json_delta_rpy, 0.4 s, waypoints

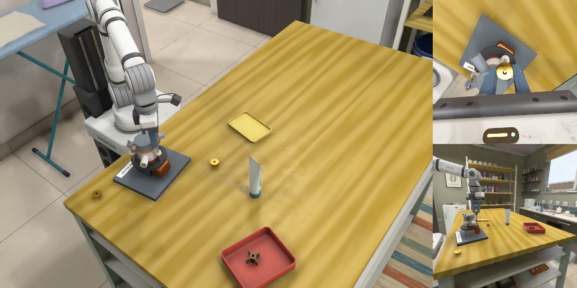R 464 -199 171, 0 -1 -100, 73 -69 0, 26. Camera 1236 -738 1025, -49 52 -70, 77 63 -7

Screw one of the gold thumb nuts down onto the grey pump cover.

{"arm": {"position": {"x": 0.9, "y": 0.6, "z": 1.0}, "rotation": {"roll": 0.6, "pitch": -0.2, "yaw": -56.6}, "grip": 0.00}}
